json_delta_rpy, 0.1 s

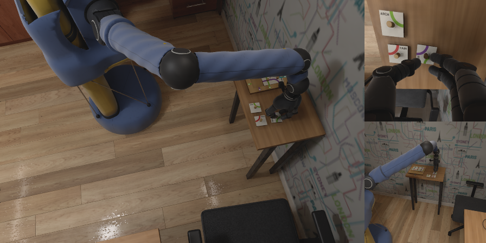R 584 -866 833, 0 0 -100, 95 -30 0, 17, tips 0 -21 177, 15 19 178, -15 18 178. Base. Camera 6 -1180 1994, 14 38 -91, 89 -45 -5

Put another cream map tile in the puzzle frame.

{"arm": {"position": {"x": -0.2, "y": -0.9, "z": -5.1}}}
